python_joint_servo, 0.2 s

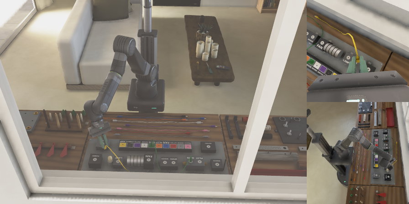R joints 21 46 71 29 50 -72, 649 -194 200, 38 26 -89, 57 -82 1, 10. Torso joints 524. Base. Camera 1779 117 1422, -78 -3 -63, -4 100 0
arm.servo_j([0.361, 0.808, 1.240, 0.508, 0.872, -1.256])
arm.gripper.move(0.010)
torso.move(0.524)
base.move(0.000, 0.000, 0.000)

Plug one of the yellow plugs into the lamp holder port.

arm.servo_j([0.353, 0.765, 1.365, 0.651, 0.708, -1.267])
arm.gripper.move(0.000)
